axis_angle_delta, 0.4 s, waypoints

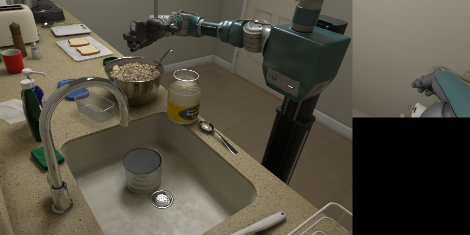R 550 -112 579, 13 97 19, 99 -13 -1, 96, tips 15 -12 123, 21 106 124, 4 106 125, -13 107 122, -28 104 102. Camera 942 525 824, -50 -66 -56, -82 57 7

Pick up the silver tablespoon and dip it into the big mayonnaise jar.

position: -0.5 1.6 0.9; rotation: 0.78 0.55 0.31 16.6
